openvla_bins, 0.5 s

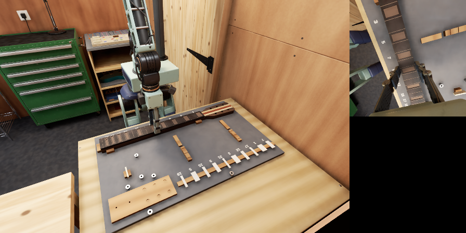R -88 36 749, 0 77 63, 41 58 -71, 50. Base. Camera 561, -1 -77 -64

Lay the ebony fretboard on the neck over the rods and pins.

129 128 128 128 128 128 71 128 128 128
